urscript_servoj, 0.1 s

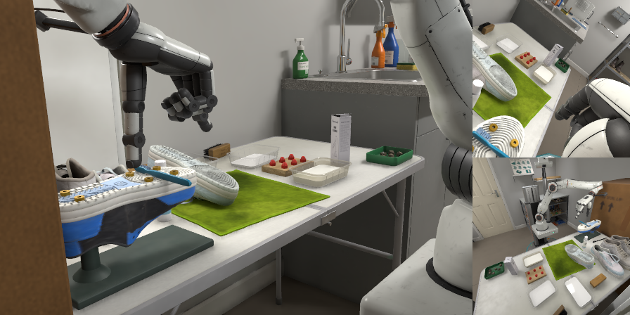R joints -53 24 74 -100 156 66, 455 304 924, 2 -16 -99, 7 -98 16, 98, tips 21 -15 175, 22 148 176, 9 61 109, -14 56 98, -31 56 90. Torso joints 282. Base. Camera -112 767 1072, 66 -71 -24, -74 -67 -3
servoj([-0.9245, 0.4229, 1.2854, -1.7378, 2.7241, 1.1577])
rq_move(71)
set_thumb([0.021, -0.015, 0.175])
set_index([0.022, 0.148, 0.176])
set_middle([0.009, 0.061, 0.109])
set_ring([-0.014, 0.056, 0.098])
set_little([-0.031, 0.056, 0.090])
set_torso([0.282])
set_base([0.000, 0.000, 0.0000])

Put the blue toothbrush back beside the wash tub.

servoj([-0.9111, 0.3966, 1.3064, -1.6450, 2.6475, 1.2272])
rq_move(80)
set_thumb([0.021, -0.010, 0.177])
set_index([0.022, 0.143, 0.178])
set_middle([0.009, 0.062, 0.106])
set_ring([-0.014, 0.057, 0.094])
set_little([-0.030, 0.056, 0.084])
